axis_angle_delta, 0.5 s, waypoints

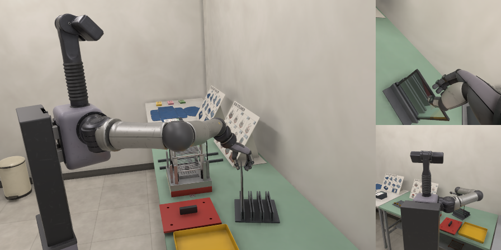R 567 -268 978, 0 1 -100, 89 -46 0, 16, tips 13 25 104, 18 54 105, 3 53 105, -11 54 102. Base. Camera -156 -1134 1503, 47 83 -29, 86 -51 -6

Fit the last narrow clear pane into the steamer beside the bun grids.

position: 0.0 0.0 -1.8; rotation: 0.04 -0.72 0.69 0.1; thumb: 0.0 -0.1 0.0; index: 0.0 0.0 0.0; middle: 0.0 0.0 0.0; ring: 0.0 0.0 0.0
base: 0.0 0.0 0.0
